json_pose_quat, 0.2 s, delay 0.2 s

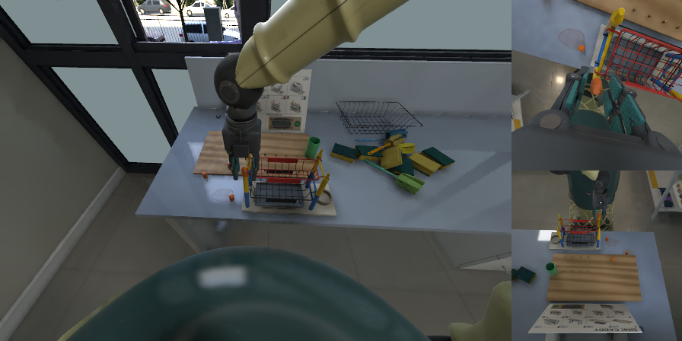R 425 92 218, 0 1 -100, 11 -99 -1, 36. Camera 127 12 576, 64 11 -76, 16 -99 0
{"arm": {"position": [0.425, 0.092, 0.218], "rotation": [0.003, -0.998, -0.056, 0.001], "gripper": 0.036}}

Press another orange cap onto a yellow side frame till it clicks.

{"arm": {"position": [0.427, 0.095, 0.249], "rotation": [0.003, -1.000, -0.026, 0.001]}}
